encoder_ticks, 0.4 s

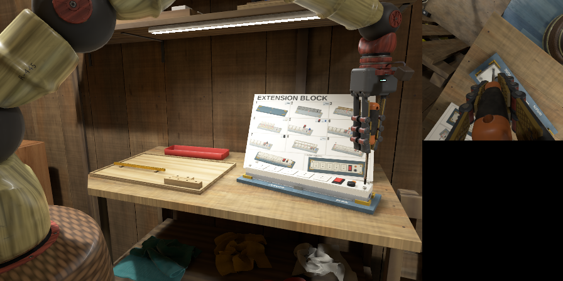R joints 29 44 12 50 0 73 -85, 714 -378 967, 1 0 -100, -83 56 -1, 26. Torso joints 140. Base. Camera -48 -530 1130, 74 64 -21, 65 -76 -2
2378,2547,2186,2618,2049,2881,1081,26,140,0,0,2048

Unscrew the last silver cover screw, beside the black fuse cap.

2380,2556,2181,2607,2046,2890,1682,0,140,0,0,2048
